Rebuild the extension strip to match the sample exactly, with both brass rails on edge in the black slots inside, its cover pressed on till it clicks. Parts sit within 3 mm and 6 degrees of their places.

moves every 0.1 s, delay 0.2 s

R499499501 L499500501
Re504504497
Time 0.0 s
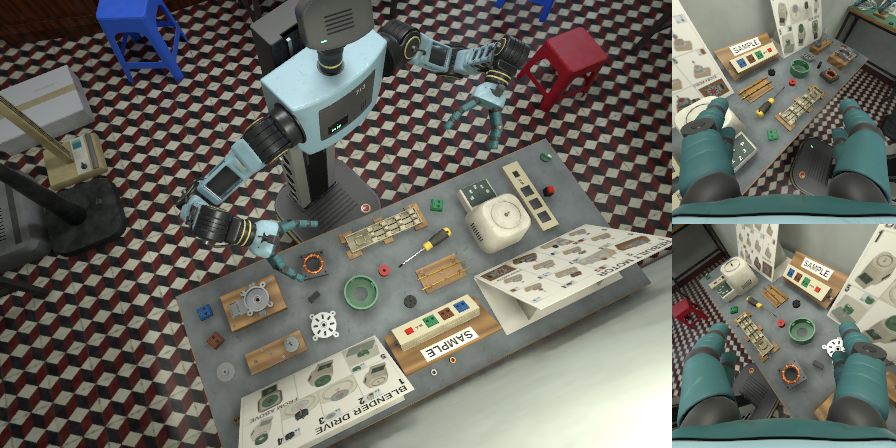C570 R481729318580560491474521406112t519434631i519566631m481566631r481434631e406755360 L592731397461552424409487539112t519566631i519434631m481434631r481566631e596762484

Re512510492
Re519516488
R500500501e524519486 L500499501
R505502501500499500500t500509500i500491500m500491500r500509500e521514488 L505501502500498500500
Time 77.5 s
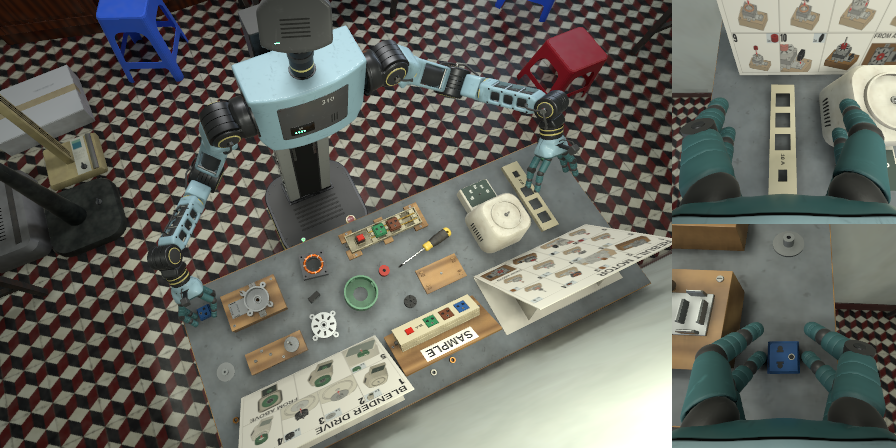C570 R403801290530575441411500455039t519473631i519528631m481528631r481472631e400781395 L662769383525574438408500462112t519566631i519434631m481434631r481566631e592757462

Rt500510497i500485496m500485496r500515496
Rt500498501i500504501m500500501r500500501
Rt500497501
hold
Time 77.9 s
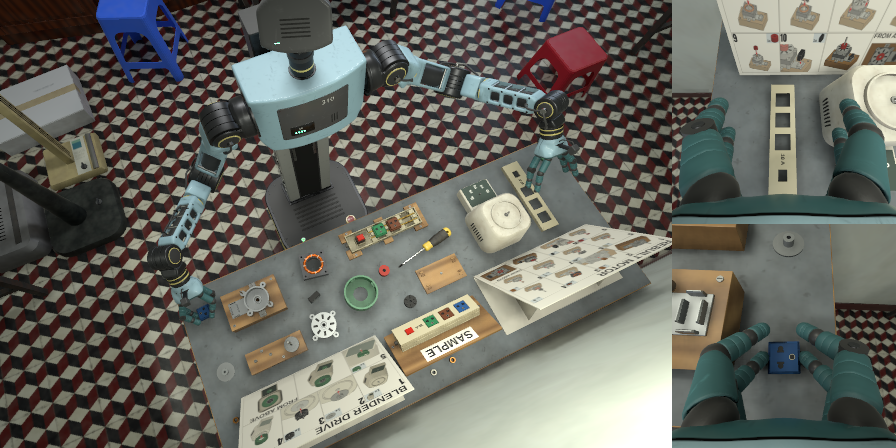C570 R403801290530575441411500455024t519479630i519519629m481526631r481474631e400781395 L662769383526574438408500462112t519566631i519434631m481434631r481566631e592757462

Ri500504501m500499500r500502500
Rm500498499
hold
Rr500502499
Rm500498499r500503499
R501492501499499499500m500497500
R503477502499497499500
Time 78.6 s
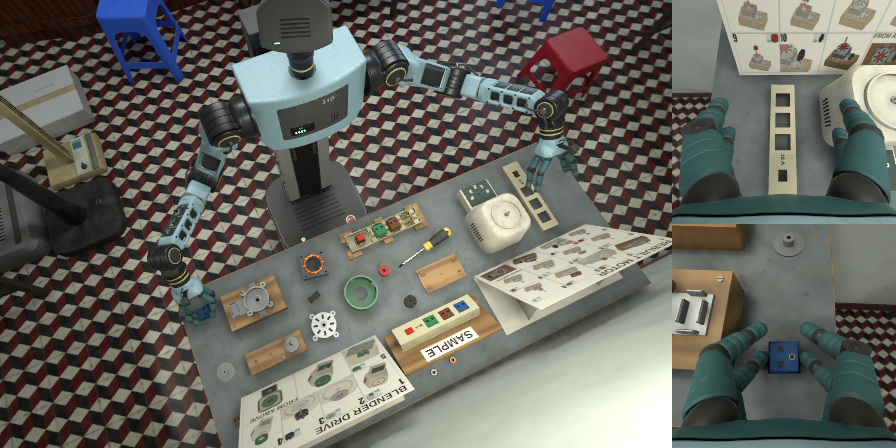C570 R403801290530575441411500455033t519475631i519524631m481526631r481474631e400781395 L662769383525574438408500462112t519566631i519434631m481434631r481566631e592757462

R508459505500493500500
R513445508500488500500r500503499
R523441512500485500500m500496499
R536445516500484500500
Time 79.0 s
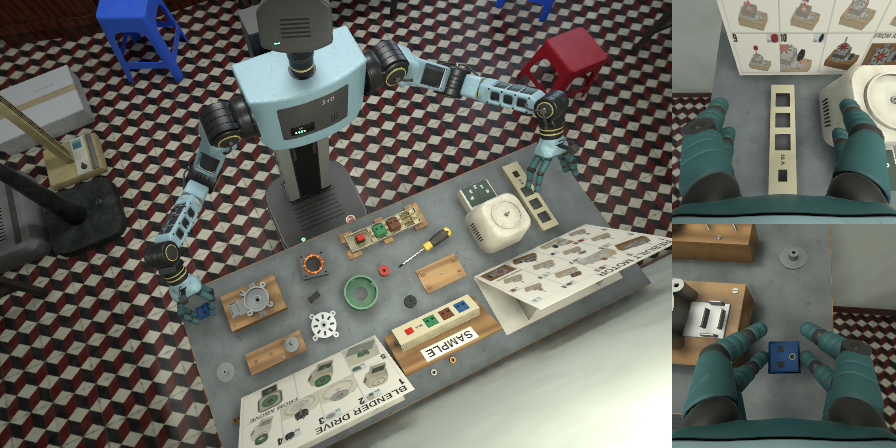C570 R405791291534574442414500449033t519475631i519524631m481526632r481474631e397779393 L662769383526574438408500462112t519566631i519434631m481434631r481566631e592757462

R549456519500484500500
R559469522500484500500r500504499
R564480524500484499500
R567488525500484499500m500496499
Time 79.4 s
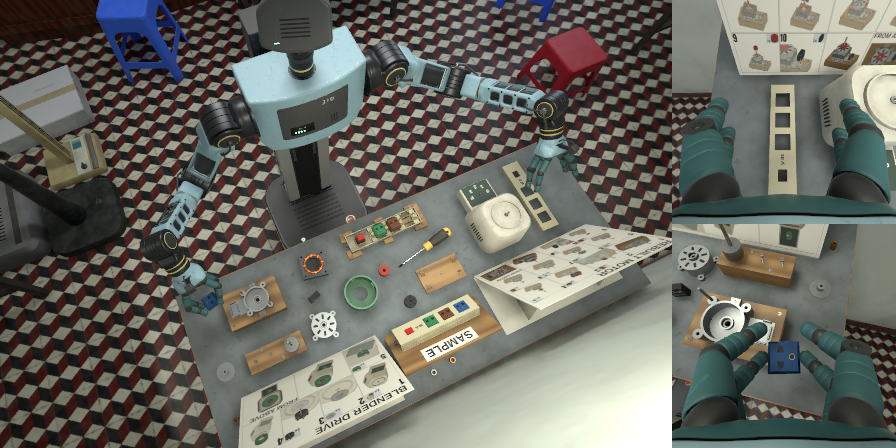C570 R419776296542575449424499436033t519475631i519524631m481525631r481474631e395777388 L662769383526574438408500462112t519566631i519434631m481434631r481566631e592757462

R568493527501484499500
R569495527501484499500
R568497528501484499500
R568498528500484499500r500505500
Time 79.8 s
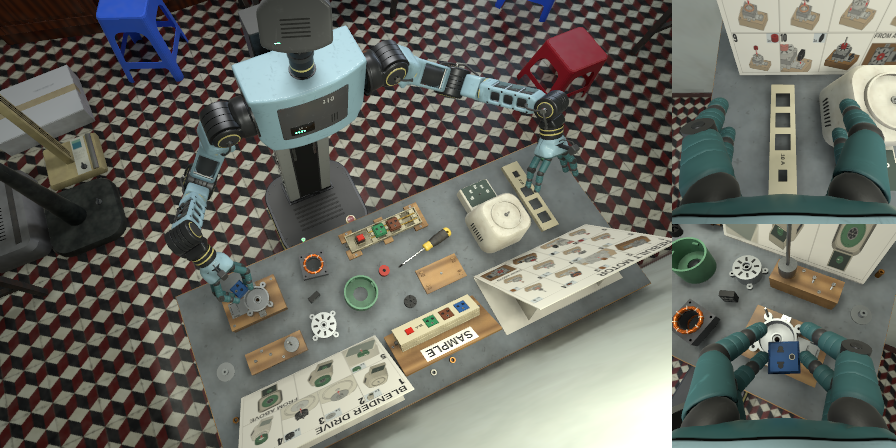C570 R444773305551575458437499422033t519475631i519524631m481525631r481474631e397778387 L662769383526574438408500462112t519566631i519434631m481434631r481566631e592757462

R568499529500484499500
R568498530500484499500
R567499530500484499500
R567498531500484499500m500495499r500505499
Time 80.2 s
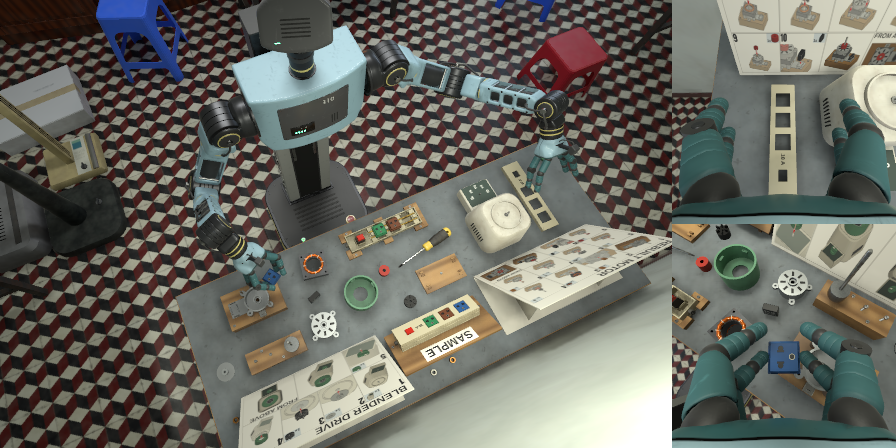C570 R463773313557575466449499414033t519475631i519524631m481525631r481475632e401779383 L662769383526574438408500462112t519566631i519434631m481434631r481566631e592757462

R567499531500484499500
R567498532500484499500
R566498533501483499500
R566498533501483499500r500505498
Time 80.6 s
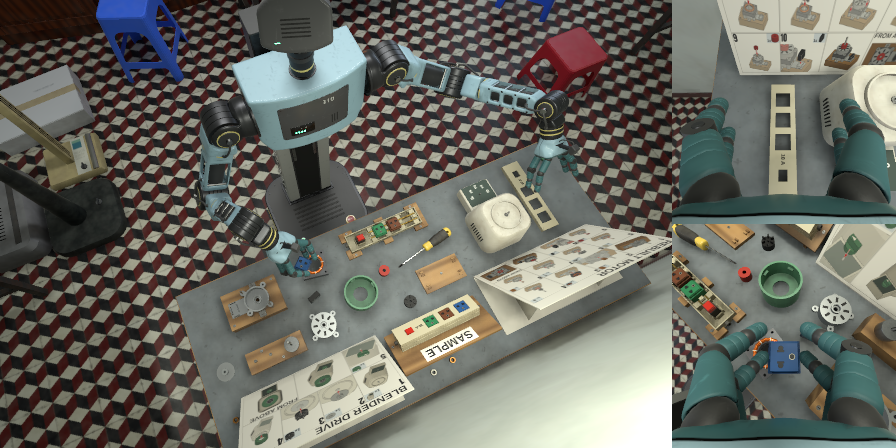C570 R485772323562575476465499406033t519475631i519524631m481525631r481475632e408780376 L662769383526574438408500461112t519566631i519434631m481434631r481566631e592757462

R565498534500483499500
R565498534500483499500
R565498534500483499500m500494499
R565498535500483499500r500505499
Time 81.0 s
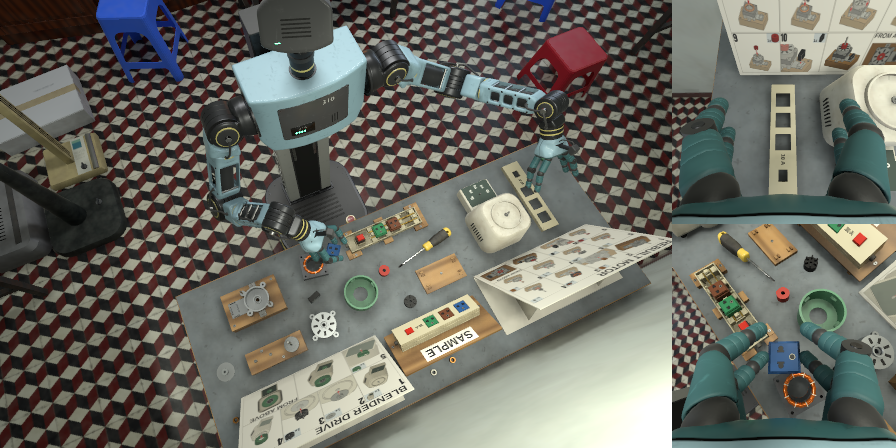C570 R509772335565575490485500401033t519475631i519524631m481525631r481475631e421780370 L662769383526574438408500461112t519566631i519434631m481434631r481566631e592757462

R565498535500483499500
R565498536500482499500r500506499
R564499537500482499500m500494498
R564500537500482499500
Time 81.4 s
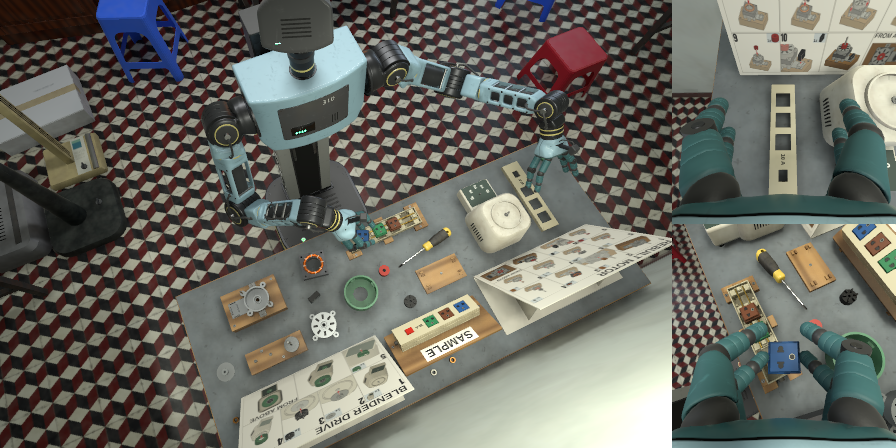C570 R528772344566575501501500400033t519475631i519524631m481525631r481475631e436778366 L662769383526574438408500461112t519566631i519434631m481434631r481566631e592757462

R563505537500482498500
R562511537500482498500
R554521535500482499500
R543533532500483499500m500494499
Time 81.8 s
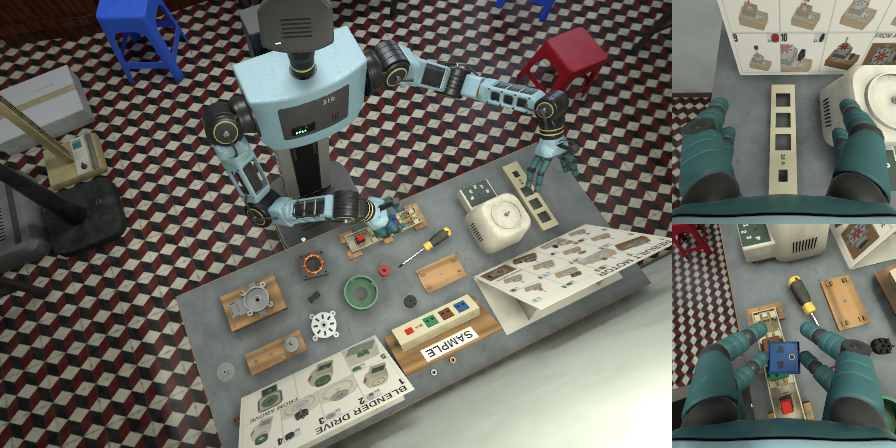C570 R549774356565575514521500402033t519475631i519524631m481525631r481475631e451774365 L662769383526574438408500461112t519566631i519434631m481434631r481566631e592757462

R528539526500485499500
R514539518500489499500r500507499
R504531511500493499500
R499521506
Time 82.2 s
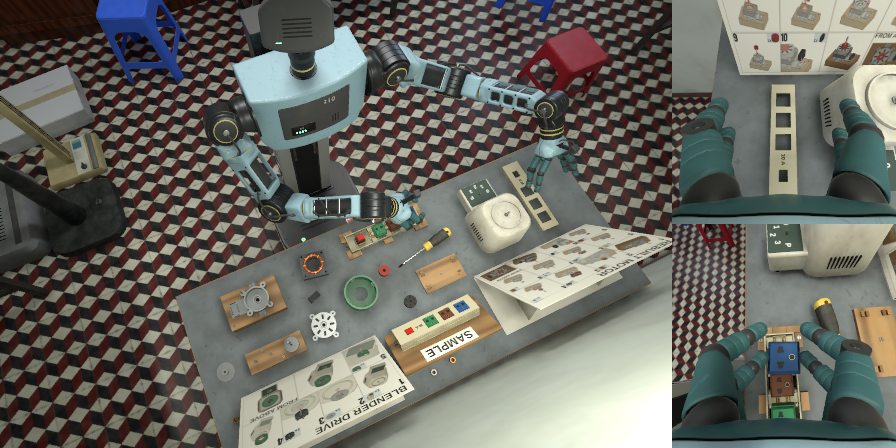C570 R561786365561575526538501408033t519475631i519524631m481525631r481475631e458773368 L662769383525574438408500462112t519566631i519434631m481434631r481566631e592757462

R498512503
R499506501
hold
hold
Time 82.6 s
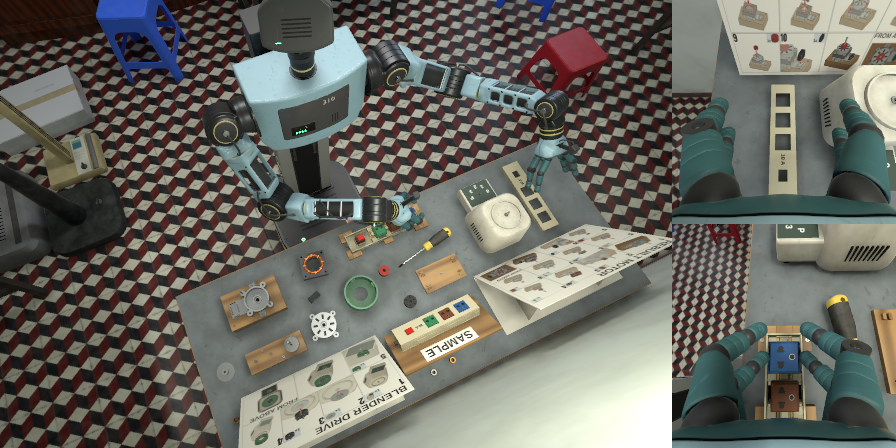C570 R561790366561574527540500408033t519475631i519524631m481525631r481475631e457774369 L662769383525574438408500462112t519566631i519434631m481434631r481566631e592757462

hold
Rm500493499
Rr500507498
hold
R498500501
R498506501499500500500
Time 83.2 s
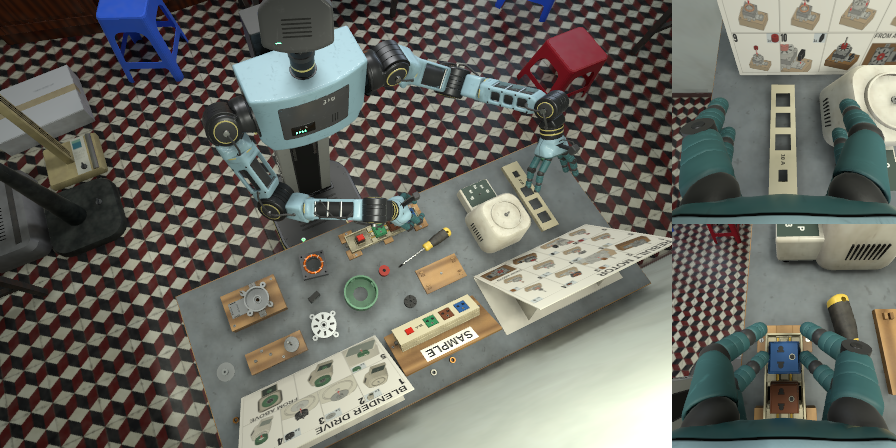C570 R561791366561574527540501408033t519475631i519524631m481525631r481475631e457774369 L662769383525574438408500462112t519566631i519434631m481434631r481566631e592757462

R498512501
R498514500
R499512500
R499509500m500492498
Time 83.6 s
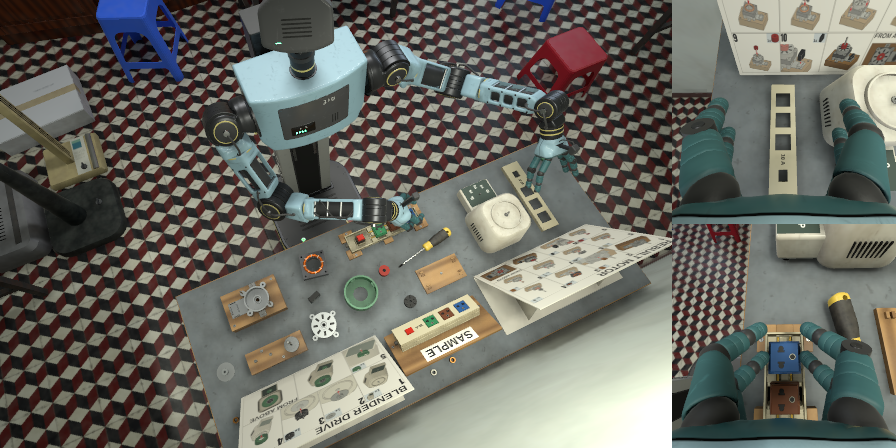C570 R561793366561575527540500408033t519475631i519524631m481525631r481475631e456775370 L662769383525574438408500462112t519566631i519434631m481434631r481566631e592757462

R499507501
R498506501
R498504501
hold
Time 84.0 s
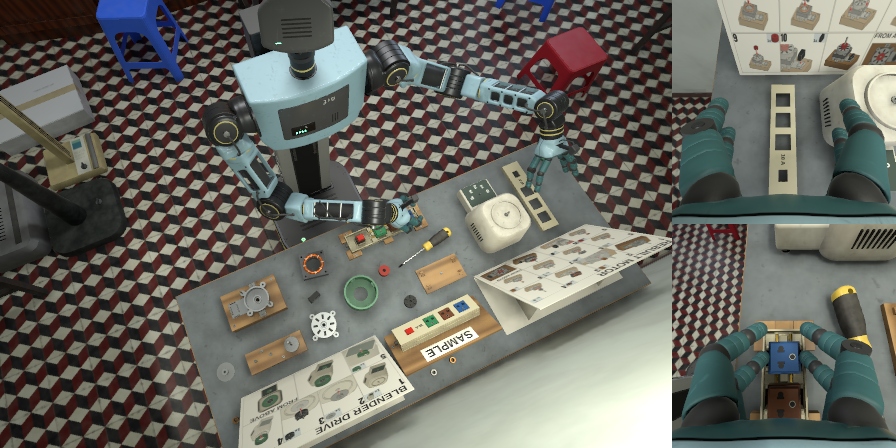C570 R561796366561575527540500408033t519475631i519524631m481525631r481475631e455775370 L662769383525574438408500462112t519566631i519434631m481434631r481566631e592757462

hold
R499500500
hold
Rm500492498
hold
Rt500492500i500508500m500501499r500498499
Rm500502499r500497499
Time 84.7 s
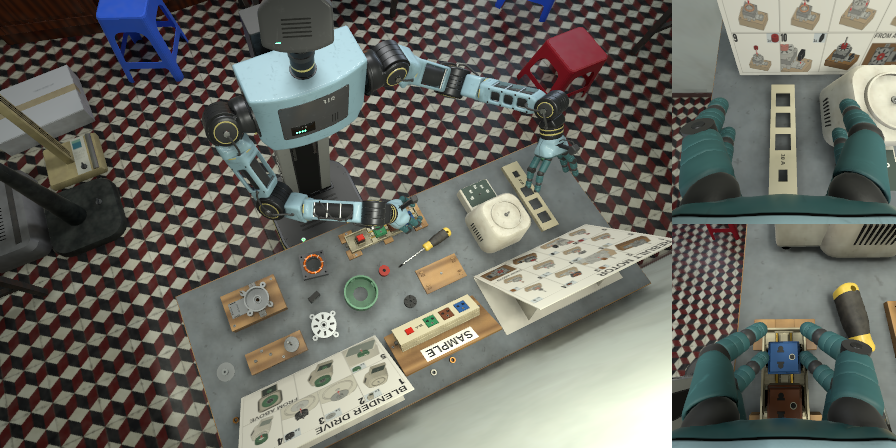C570 R561797366561575527540500408033t519475631i519524631m481525631r481475631e455775370 L662769383525574438408500462112t519566631i519434631m481434631r481566631e592757462

Rm500503499r500496499
Rm500504500r500496500
Rm500505501r500496501
Rm500505501r500496501
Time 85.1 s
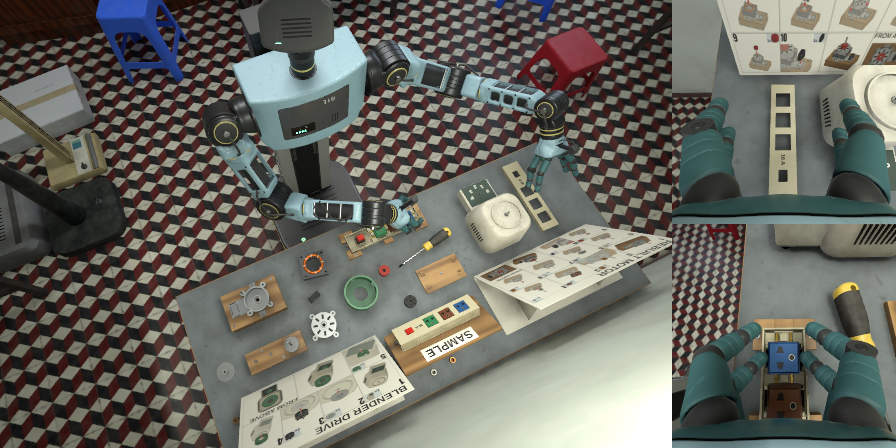C570 R561797366561575527540500408048t519468631i519532631m481527630r481471630e455775370 L662769383525574438408500462112t519566631i519434631m481434631r481566631e592757462

hold
hold
R499481501 L499510501t500488500i500512500m500512500r500488500
R499463501 L499521502
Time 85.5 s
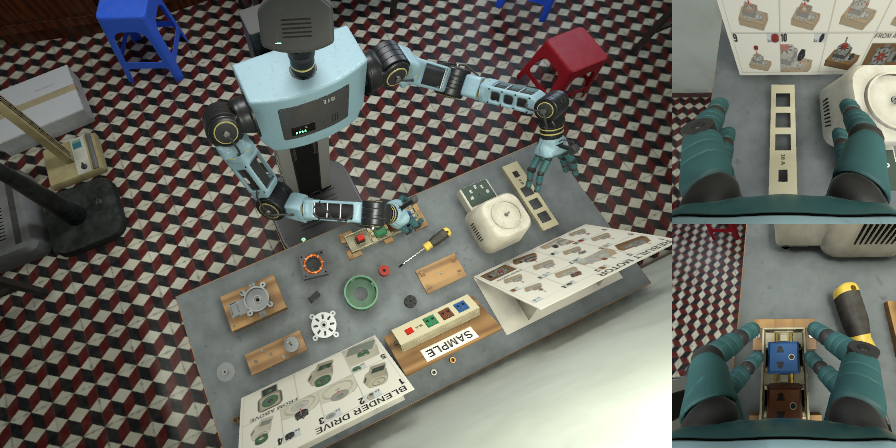C570 R561797366561575527540500408049t519467631i519532631m481532631r481468631e455775370 L662769383525574438408500462112t519566631i519434631m481434631r481566631e592757462

R499446500 L499532502t500489500i500511500m500511500r500489500
R499441500 L499535503500499499500t500489499i500510499m500510499r500490499
R499446501 L498536503t500489500i500511500m500511500r500489500
R499456501 L498534502t500489500i500511500m500511500r500489500
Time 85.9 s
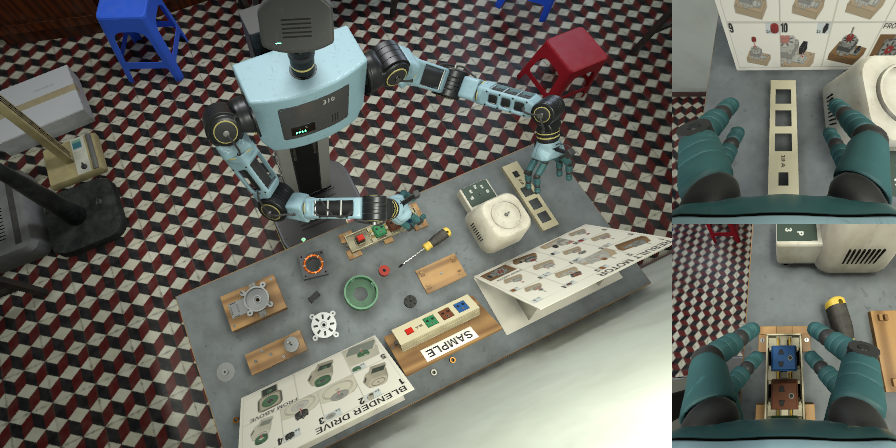C570 R561784366561575526540500408049t519467631i519532631m481532631r481468631e458773368 L662778384526574438408500461089t519552631i519447631m481447631r481553631e590760462

R499472501 L498530502500499500500t500495500i500505500m500505500r500495500e491511497
L499525501t500496500i500504500m500504500r500496500
L499517501t500499500i500501500m500501500r500499500
L499511501t500491499i500514499m500514499r500486499
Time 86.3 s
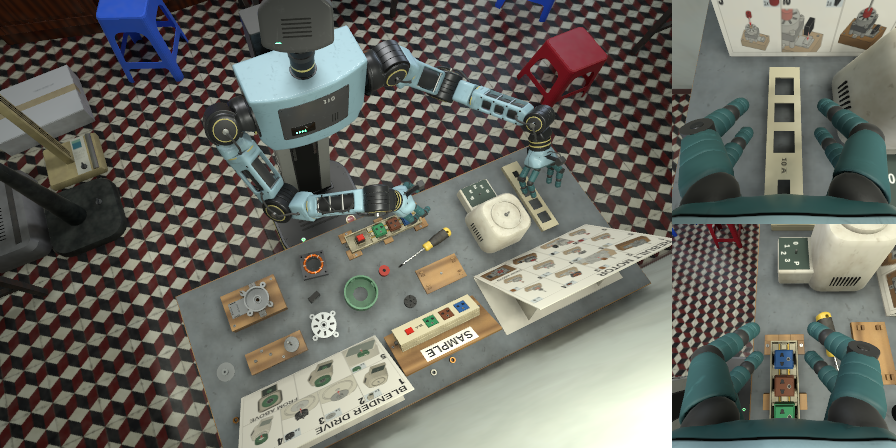C570 R561772366561575527540500408049t519467631i519532631m481532631r481468631e462769366 L662789384526574438408500460069t519542631i519456631m481456631r481544631e587763462

L498506501t500499500i500503500m500503500r500497500
Lt500489499i500516499m500516499r500484499
Lt500503500i500497500m500497500r500503500
hold
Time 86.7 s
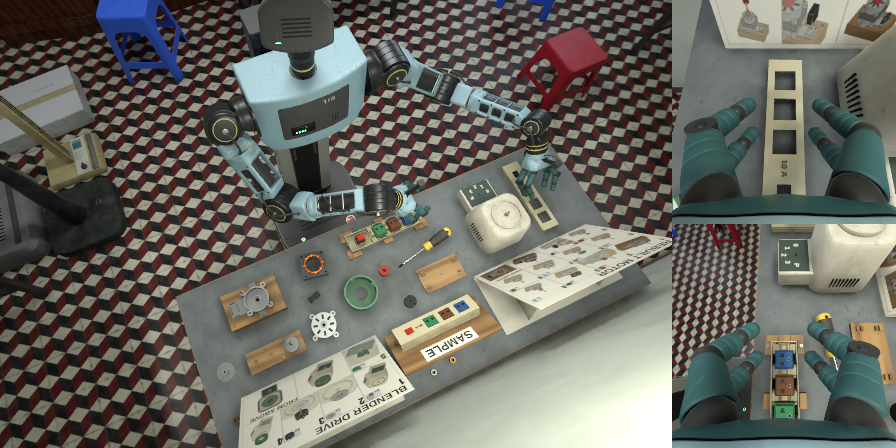C570 R561772366561575527540500408049t519467631i519532631m481532631r481468631e462769366 L662792384526574439408500460057t519537631i519464631m481464631r481536631e586764462

hold
hold
hold
hold
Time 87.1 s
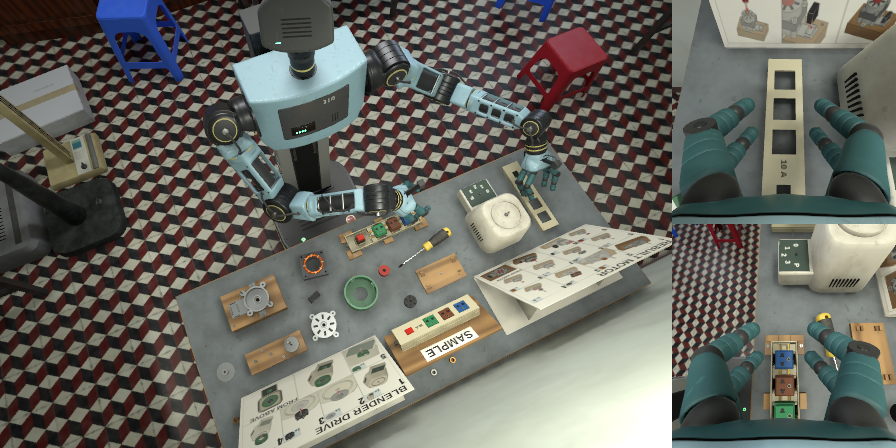C570 R561772366561575527540500408049t519467631i519532631m481532631r481468631e462769365 L662792384527574439408500460063t519540631i519461631m481461631r481539631e586764462

L498505500
L497512500500501500500
L497518500
L497520500
L498518501
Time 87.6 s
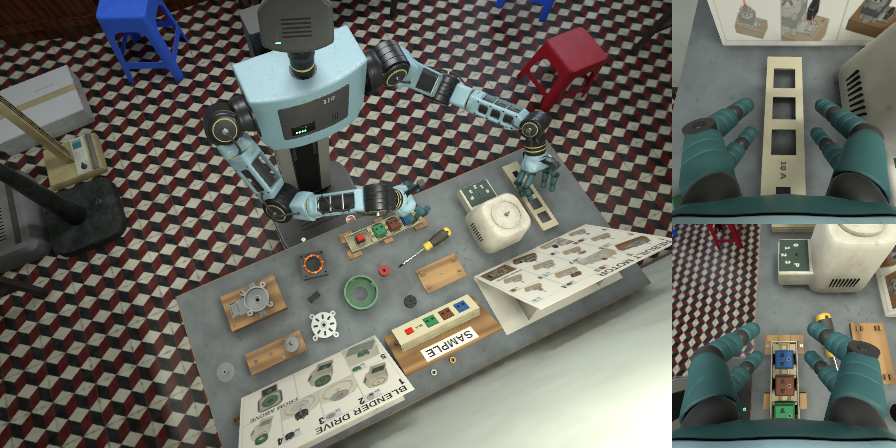C570 R561772366561575527540500408049t519467631i519532631m481532631r481468631e462769365 L661795384526574438408500461063t519540631i519460631m481460631r481540631e585765462

L498515501
L499510501
L499507501
hold
